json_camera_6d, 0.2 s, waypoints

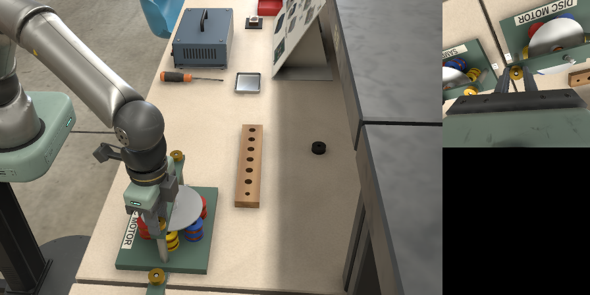R -117 138 862, 4 77 64, 29 -62 73, 25. Camera 782, -4 -77 -64
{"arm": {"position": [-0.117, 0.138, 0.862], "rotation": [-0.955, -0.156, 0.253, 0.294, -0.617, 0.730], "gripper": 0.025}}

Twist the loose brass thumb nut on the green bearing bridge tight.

{"arm": {"position": [-0.117, 0.138, 0.862], "rotation": [-0.954, -0.157, 0.255, 0.297, -0.617, 0.729], "gripper": 0.040}}
